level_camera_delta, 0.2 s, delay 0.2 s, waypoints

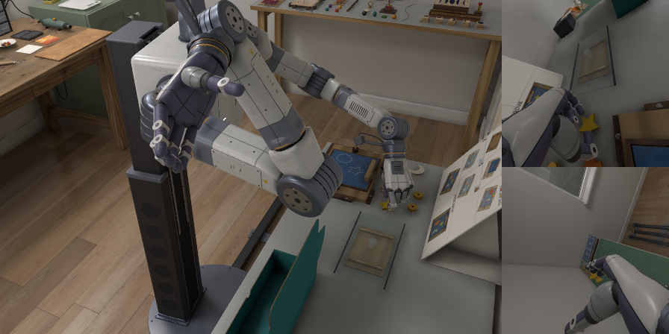R -70 295 499, 39 -5 -92, -77 53 -36, 96, tips 15 -12 123, 21 106 124, 4 106 125, -13 107 122, -28 104 102. L 380 926 1065, 1 100 -1, 0 1 100, 19, tips 17 -22 106, 17 -69 108, 6 -43 74, -10 -40 66, -21 -39 59. Base. Camera 940, -2 59 81, 100 3 0

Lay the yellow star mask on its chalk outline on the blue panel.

L500508500499500498499t500499500i500499500m500501501r500500501l500500500 B500500500
